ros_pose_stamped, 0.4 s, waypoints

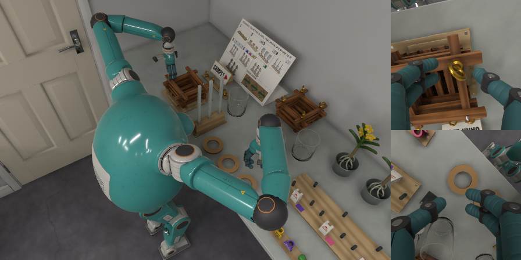R 305 -313 206, -1 -1 -100, -70 71 0, 25, tips 0 -22 146, 12 21 147, -12 20 146. L 314 390 139, 0 0 -100, 23 97 0, 46, tips 0 32 145, 12 -31 147, -12 -31 146. Base. Camera -232 -705 1178, 34 53 -78, 85 -53 1
right_pose: {position: {x: 0.3050, y: -0.3127, z: 0.2060}, orientation: {x: 0.379, y: -0.925, z: 0.003, w: 0.005}}
right_gripper: {position: 0.0255}
right_thumb: {thumb_x: 0.0000, thumb_y: -0.0219, thumb_z: 0.1457}
right_index: {index_x: 0.0115, index_y: 0.0210, index_z: 0.1467}
right_middle: {middle_x: -0.0115, middle_y: 0.0204, middle_z: 0.1462}
left_pose: {position: {x: 0.3143, y: 0.3903, z: 0.1391}, orientation: {x: -0.117, y: -0.993, z: -0.002, w: 0.002}}
left_gripper: {position: 0.0459}
left_thumb: {thumb_x: 0.0000, thumb_y: 0.0322, thumb_z: 0.1452}
left_index: {index_x: 0.0115, index_y: -0.0310, index_z: 0.1466}
left_middle: {middle_x: -0.0115, middle_y: -0.0308, middle_z: 0.1463}
base: {forward: 0.0000, left: 0.0000, turn_left: 0.000}

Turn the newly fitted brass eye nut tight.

right_gripper: {position: 0.0252}
right_thumb: {thumb_x: 0.0000, thumb_y: -0.0213, thumb_z: 0.1457}
right_index: {index_x: 0.0115, index_y: 0.0205, index_z: 0.1466}
right_middle: {middle_x: -0.0115, middle_y: 0.0205, middle_z: 0.1462}
left_pose: {position: {x: 0.3143, y: 0.3927, z: 0.1390}, orientation: {x: 0.179, y: -0.984, z: -0.002, w: -0.001}}
left_gripper: {position: 0.0463}
left_thumb: {thumb_x: 0.0000, thumb_y: 0.0323, thumb_z: 0.1450}
left_index: {index_x: 0.0115, index_y: -0.0312, index_z: 0.1470}
left_middle: {middle_x: -0.0115, middle_y: -0.0303, middle_z: 0.1462}
